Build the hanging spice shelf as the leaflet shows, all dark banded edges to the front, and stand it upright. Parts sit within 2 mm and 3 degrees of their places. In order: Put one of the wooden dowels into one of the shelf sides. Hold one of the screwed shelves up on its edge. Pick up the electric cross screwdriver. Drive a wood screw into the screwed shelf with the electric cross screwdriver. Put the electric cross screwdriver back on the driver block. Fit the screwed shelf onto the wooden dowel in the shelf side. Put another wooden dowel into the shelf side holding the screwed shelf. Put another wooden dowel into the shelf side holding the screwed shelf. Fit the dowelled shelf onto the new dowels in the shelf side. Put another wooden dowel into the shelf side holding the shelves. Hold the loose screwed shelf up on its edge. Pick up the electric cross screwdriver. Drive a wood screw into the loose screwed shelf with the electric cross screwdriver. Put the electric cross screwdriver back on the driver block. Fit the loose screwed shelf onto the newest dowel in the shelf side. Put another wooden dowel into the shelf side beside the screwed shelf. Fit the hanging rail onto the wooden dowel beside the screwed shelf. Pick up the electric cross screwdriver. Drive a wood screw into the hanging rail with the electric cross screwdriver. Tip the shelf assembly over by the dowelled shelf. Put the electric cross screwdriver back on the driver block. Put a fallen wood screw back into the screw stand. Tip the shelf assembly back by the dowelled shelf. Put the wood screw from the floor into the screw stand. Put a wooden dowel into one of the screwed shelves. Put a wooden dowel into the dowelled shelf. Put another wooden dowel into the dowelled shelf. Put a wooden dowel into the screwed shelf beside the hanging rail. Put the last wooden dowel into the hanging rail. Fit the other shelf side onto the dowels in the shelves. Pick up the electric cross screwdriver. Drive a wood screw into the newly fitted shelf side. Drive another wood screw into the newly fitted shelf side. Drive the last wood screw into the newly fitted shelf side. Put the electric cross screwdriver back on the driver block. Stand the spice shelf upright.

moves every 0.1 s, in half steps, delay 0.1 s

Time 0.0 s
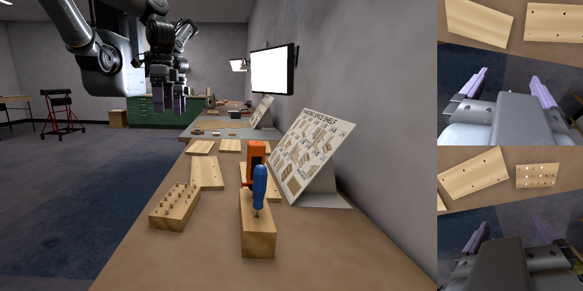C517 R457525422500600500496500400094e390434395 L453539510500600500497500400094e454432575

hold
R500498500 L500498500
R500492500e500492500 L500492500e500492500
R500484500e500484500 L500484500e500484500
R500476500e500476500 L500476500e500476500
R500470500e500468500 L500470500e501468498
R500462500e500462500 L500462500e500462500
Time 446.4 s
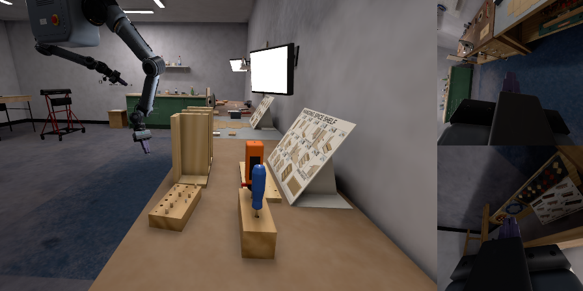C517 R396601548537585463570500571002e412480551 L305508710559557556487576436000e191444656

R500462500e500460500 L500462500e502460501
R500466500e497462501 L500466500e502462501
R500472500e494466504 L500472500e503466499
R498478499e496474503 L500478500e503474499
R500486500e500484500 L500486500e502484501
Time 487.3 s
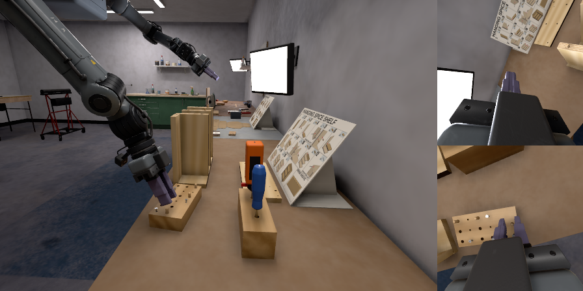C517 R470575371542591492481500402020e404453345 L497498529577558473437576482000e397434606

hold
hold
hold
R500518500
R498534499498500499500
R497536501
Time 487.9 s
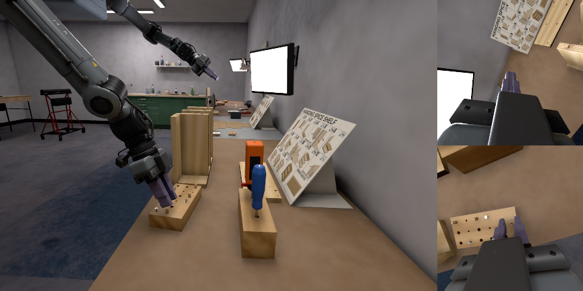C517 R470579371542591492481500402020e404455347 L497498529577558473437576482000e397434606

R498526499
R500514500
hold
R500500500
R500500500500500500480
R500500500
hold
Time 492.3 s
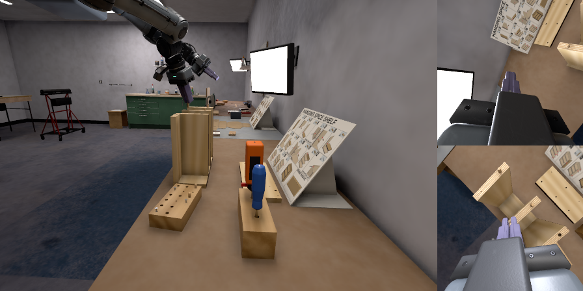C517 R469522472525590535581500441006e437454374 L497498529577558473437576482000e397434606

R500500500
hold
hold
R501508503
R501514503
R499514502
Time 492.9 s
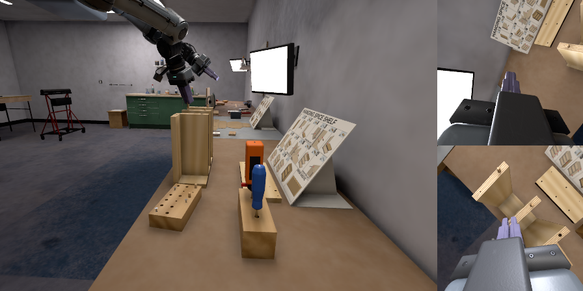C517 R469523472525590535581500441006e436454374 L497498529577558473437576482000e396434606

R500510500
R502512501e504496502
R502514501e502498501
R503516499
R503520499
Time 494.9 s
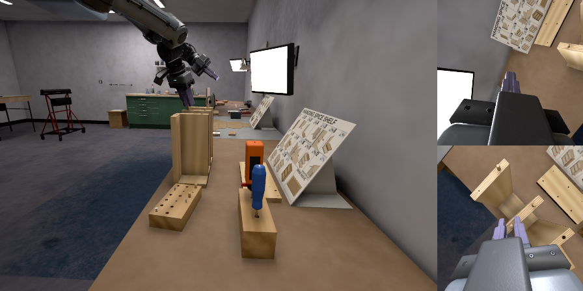C517 R470523473525590535581500441020e437454374 L497498529577558473437576482000e396434606

R522496486
R516508490
R506516496
R500520500
R500524500
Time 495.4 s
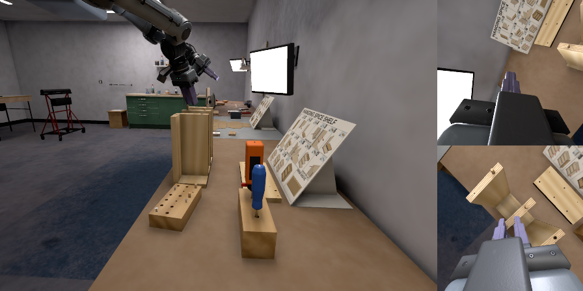C517 R473523471525591535581500441020e437453374 L497498529577557473437576482000e396434606

R498532499
R498536499
R499540497
R499542497
R499538497496502498500
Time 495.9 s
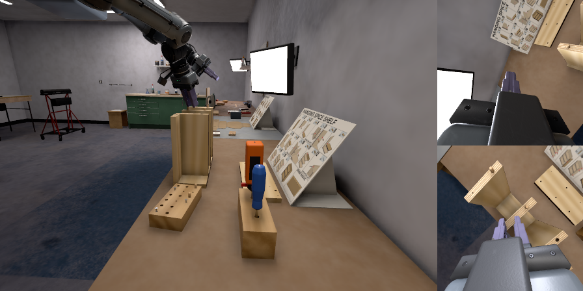C517 R473526471524590536581502442020e436454374 L497498529577557473437576482000e396434606

R499536497
hold
hold
hold
hold
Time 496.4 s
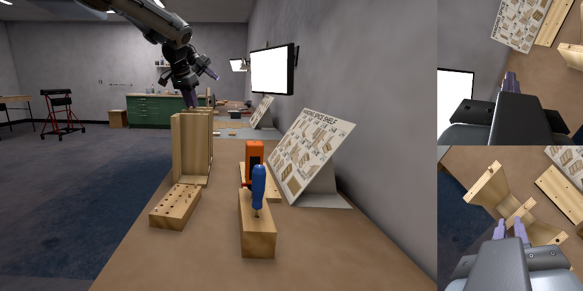C517 R473526471524590536581502441020e436454374 L497498529577557473437576482000e397434606

hold
hold
hold
hold
R500498487499504497500
R504468469501510498500
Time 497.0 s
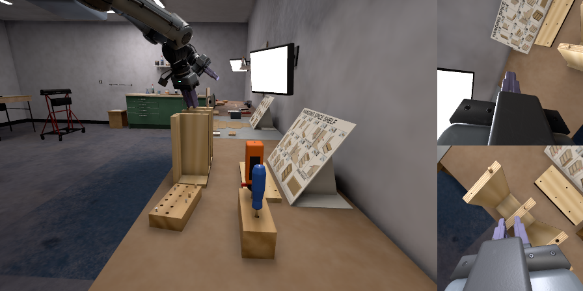C517 R473526469524590535580502441020e436454372 L497498529577558473437576482000e397434606

R513462440503518493500e481474442
R519478412504524491500e460470420
R515494397506526492500e446472413
R515496397506526492500e442470417
R518496396506528492500e440466425
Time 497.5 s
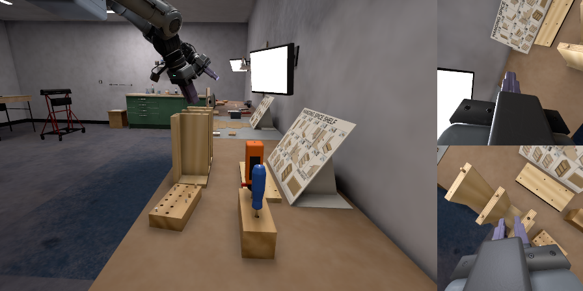C517 R477520446537587533566500425020e425446353 L497498529577558473437576482000e396434606

R518496396506528492500e439462432
R518500396506528492500e442462440
R516508399506530492500e448464451
R516524410504534495500
R512544422503536499500
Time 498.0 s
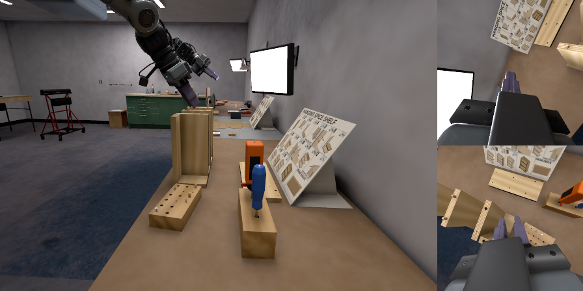C517 R482522419551583524541501409020e410437338 L497498529577557473437576482000e396434606

R511562439501534503500
R508576455499534506500
R506588474498536508500
R504596486498534510500
R502602492497534512500
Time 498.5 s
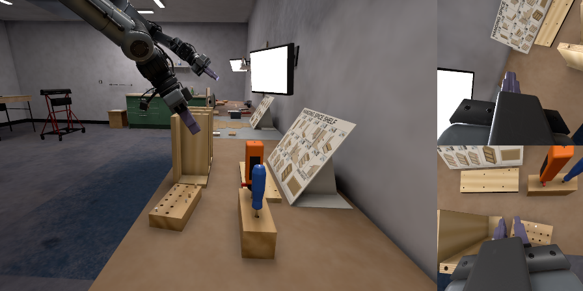C517 R484544408551586507509502400020e410448344 L497498529577558473437576482000e397434606

R503602495497534512500e519560558
R502598496498530510500
R502590496498526508500
R499584497499518506500
R498570499500510504500
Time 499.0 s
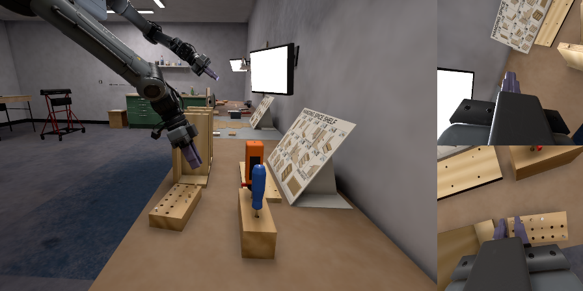C517 R484570406543590493483500401020e414463360 L497498529577558473437576482000e397434606

R500540500499506502500
R500512500
hold
hold
hold
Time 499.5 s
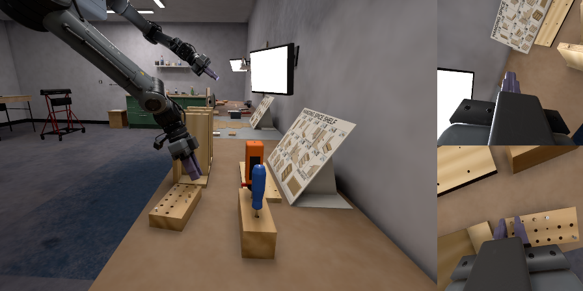C517 R484575406542590491481500402020e414466364 L497498529577558473437576482000e397434606

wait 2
R501518498
R503536499502498501500e510510522
R501536503
R502524501
R498514499
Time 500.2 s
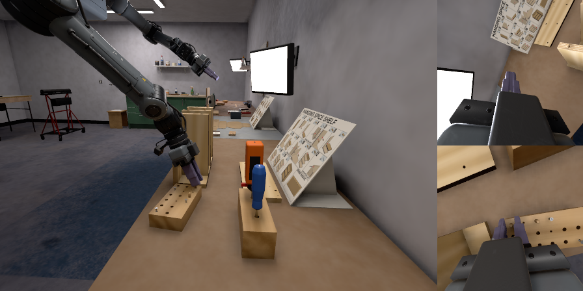C517 R485582406541591492481500402020e415468368 L497498529577558473437576482000e397434606

hold
R500500500
R501500503500500500480
hold
R500500500
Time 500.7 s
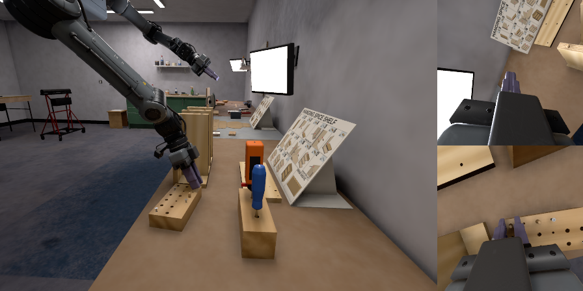C517 R485583406541591492481500402020e415468368 L497498529577558473437576482000e397434606

hold
hold
R500500500
hold
hold
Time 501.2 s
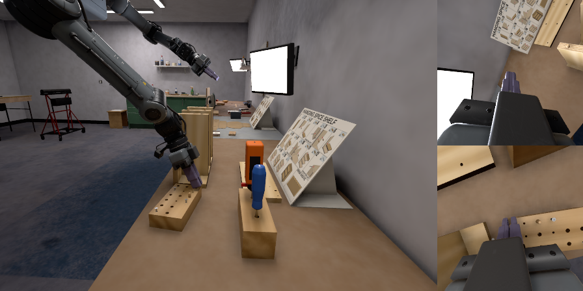C517 R485583406541591492481500402006e415468368 L497498529577558473437576482000e397434606

R500480500
R500456500500498500500
R503432499499492497500
R504414502500484496500e497456441
R504402502502480492500e497446437
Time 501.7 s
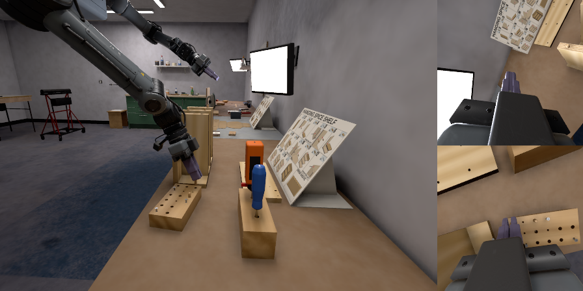C517 R485571407543590494486500401006e414462359 L497498529577558473437576482000e396434606

R504398502502476490500e492442437
R502396505501472489500e490440442
R502394505500472491500e490440447
R503394504502474492500e488438450
R504394506502472490500
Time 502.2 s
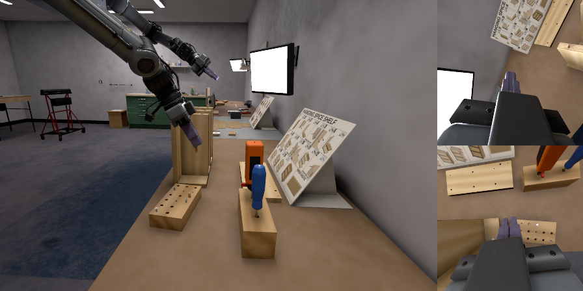C517 R485542408551586506510501400006e411445343 L497498529577558473437576482000e396434606

R503396512500470491500
R503404521499468493500
R502420534499464497500
R500440547497464501500
R502462561496464503500
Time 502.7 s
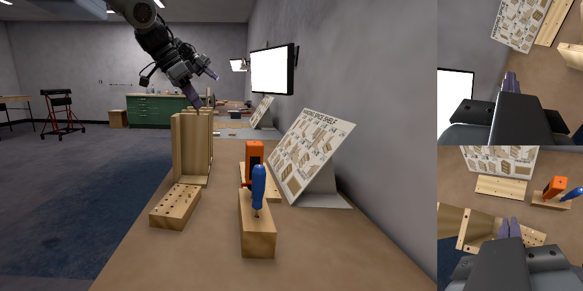C517 R486517413552583522540499408006e411434337 L497498529577557473437576482000e396434606

R501482569495464506500
R501496573494464508500e553518538
R502506576493466510500e561520549
R499512577490466511500
R497516576491466509500
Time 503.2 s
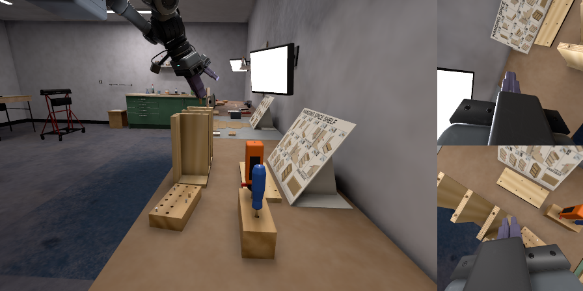C517 R486514433536587532568499427006e425439349 L497498529577557473437576482000e397434606

R499534564494472508500
R498548546495480506500
R498534523
R499510506499498502500
R501500498
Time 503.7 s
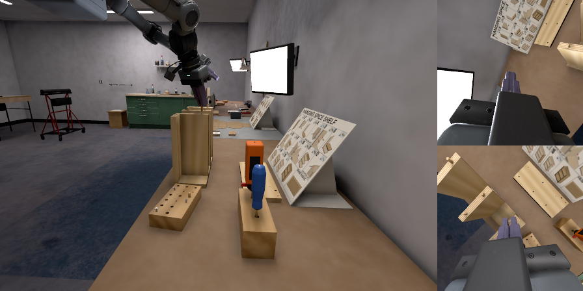C517 R486522446525591534581500441006e432444359 L497498529577558473437576482000e397434606

hold
hold
hold
hold
R500506500
R499512502
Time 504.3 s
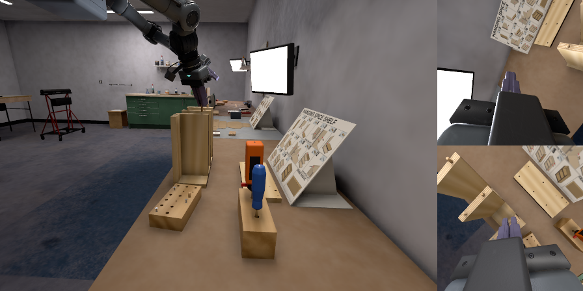C517 R486523446525591534581500441006e432445359 L497498529577558473437576482000e397434606

R499514502
R499512502
R499510502
R499512502
R498516504
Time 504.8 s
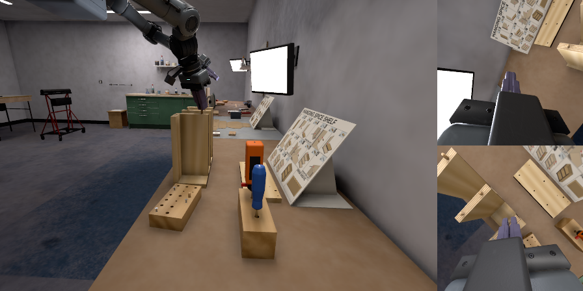C517 R486525446525591534581500441006e432446359 L497498529577557473437576482000e397434606

R498518504
R498516504
hold
hold
R499506502500500500500
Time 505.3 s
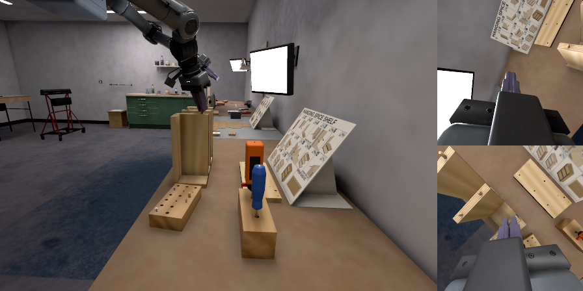C517 R486527446525591534581500441006e432447360 L497498529577557473437576482000e397434606

R500498500501500498514
R500496500
hold
hold
hold
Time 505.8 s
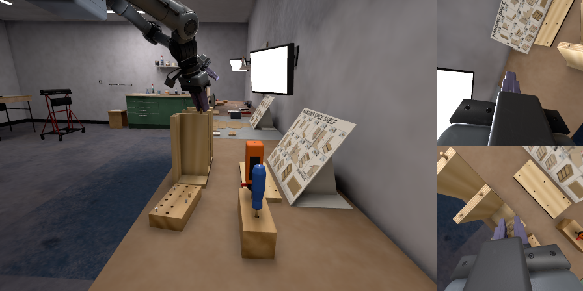C517 R486526446526591534581499441020e431446359 L497498529577558473437576482000e396434606

hold
R500496500
R500482500
R503468499
R512478493
R521496488
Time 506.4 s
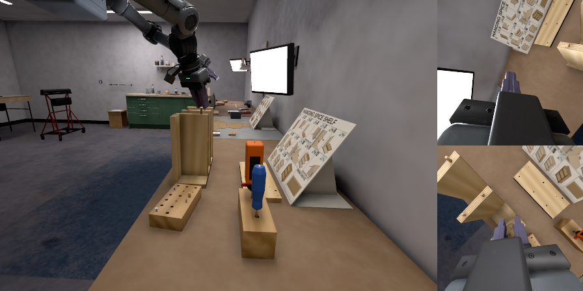C517 R486522446526590534581499441020e432445358 L497498529577558473437576482000e396434606

R516510490
R506514496502500501500
R498516499
R497518501
R497524501
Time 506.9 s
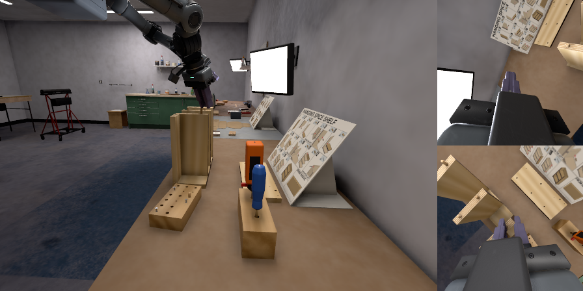C517 R489523444525590535581500441020e432445359 L497498529577557473437576482000e397434606

R497528501
R496532500
R495536502
R495540502e501508507
R493542501
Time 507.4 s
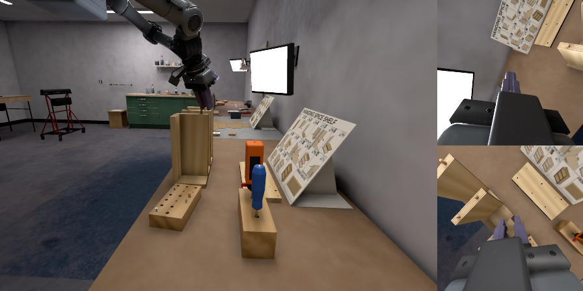C517 R489525444525590536581501441020e432445359 L497498529577557473437576482000e397434606

R493540501
R493538501
hold
hold
hold
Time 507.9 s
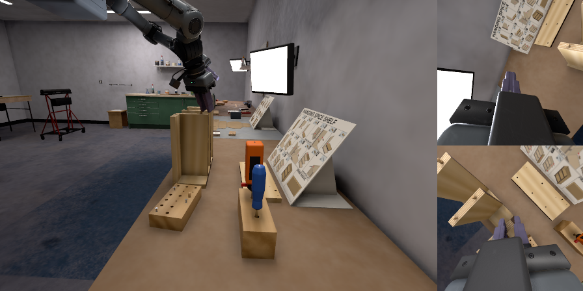C517 R490528445525590536581501441020e432446360 L497498529577557473437576482000e396434606

hold
R491484482500504500500
R494456462504512497500
R497458437505524494500
R494480424509530491500
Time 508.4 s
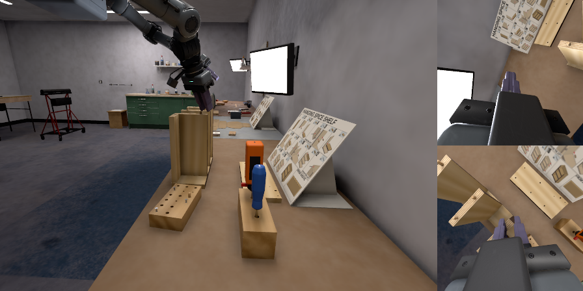C517 R489522439530589535576500435020e427443352 L497498529577558473437576482000e396434606

R488494417509534491500
R490494413507534490500
R490500418506534492500
R490510422506536492500
R490526427504536495500
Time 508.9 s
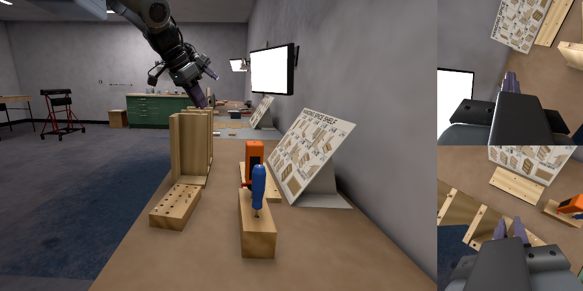C517 R486521417547583528552500414020e410436338 L497498529577558473437576482000e396434606

R489540433503536499500
R493556444502536501500e487508499
R492570452502536505500
R494584462500534509500
R492596470498534510500
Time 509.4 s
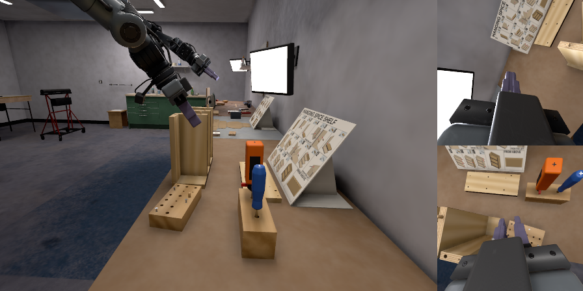C517 R484536400553584513519502402020e406440338 L497498529577558473437576482000e397434606

R492602474497534512500
R492602474499532513500
R495598478499530511500e515552544
R493592481498526510500
R497582488498520508500
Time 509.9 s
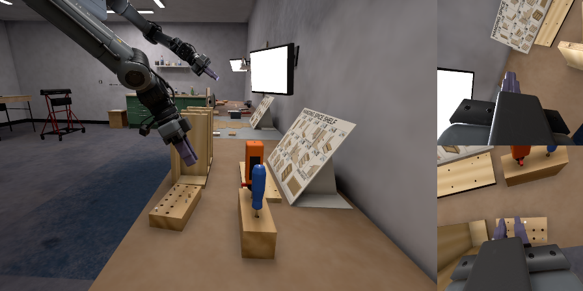C517 R482563393545589496489501401020e410456350 L497498529577558473437576482000e397434606

R495572491499512506500
R497540496499506502500
R499512497
hold
R500500500
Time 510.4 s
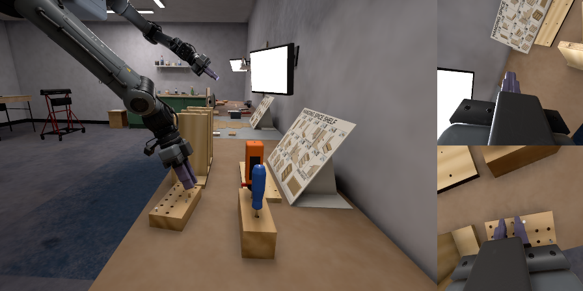C517 R482576392542590492481500402020e410461356 L497498529577558473437576482000e397434606

hold
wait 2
R500516500
R500532500500498500500
R499534502
R500526500
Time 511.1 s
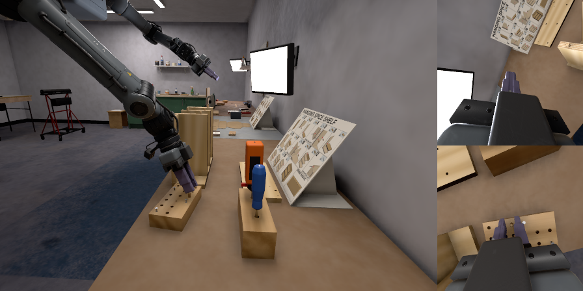C517 R482580392542591492482500402020e411464359 L497498529577558473437576482000e396434606

R500514500
hold
hold
R501500498499500502480
hold
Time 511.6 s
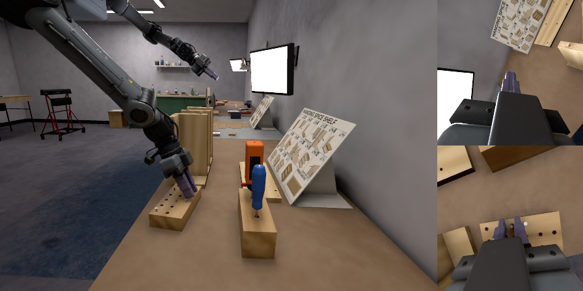C517 R482583392542591492482500402020e411465361 L497498529577558473437576482000e397434606

hold
hold
hold
hold
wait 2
R500478500
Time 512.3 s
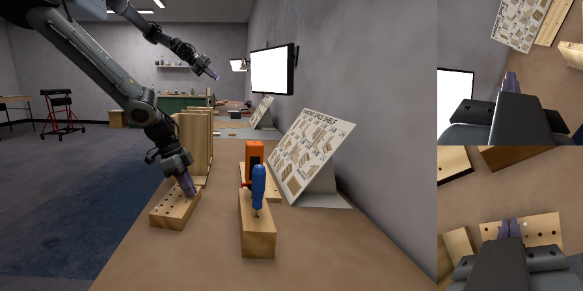C517 R482583392541591492482500402006e411465361 L497498529577558473437576482000e396434606

R499454502501498498500e497474468
R500432504502492496500e495460454
R498416508501486494500e492452446
R498404514502478492500
R497398516502474492500
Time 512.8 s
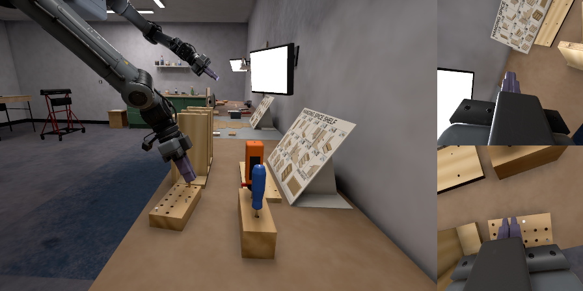C517 R481566393545589496489501401006e409454348 L497498529577558473437576482000e396434606

R496394518502474490500
R498394519501474489500
R498394519501472489500
R497396521502472490500
R495398524502470492500
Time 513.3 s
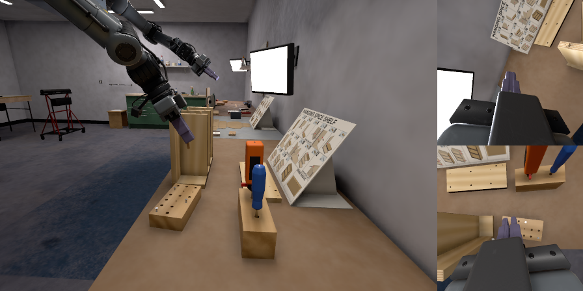C517 R480536398553585509515501401006e404437335 L497498529577558473437576482000e396434606

R491402533499468493500e494442475
R486418544498466495500
R479438554498464499500
R474462565496464505500
R471480571495464506500
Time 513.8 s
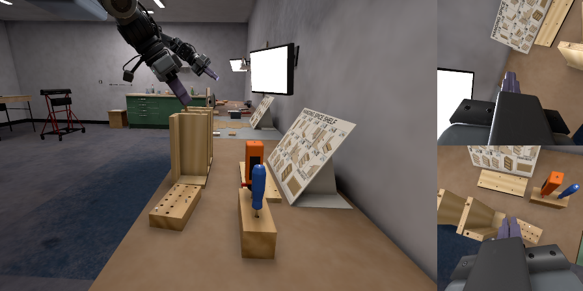C517 R476514410550583525545499411006e404428332 L497498529577558473437576482000e396434606

R469496576494464508500
R469506576493464510500
R467512580492464512500
R467518575490466511500
R474534561494474508500
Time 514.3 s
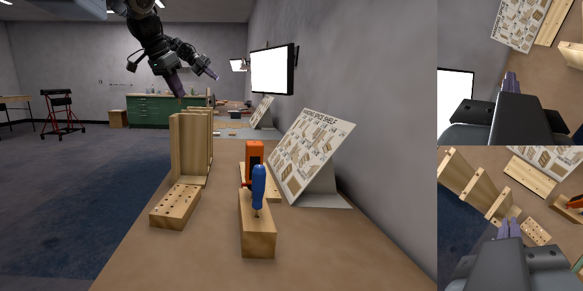C517 R467515431533588534573499432006e416438341 L497498529577558473437576482000e397434606

R480546543495480506500
R487534523e517516521
hold
R501500498500500500500
R500500500
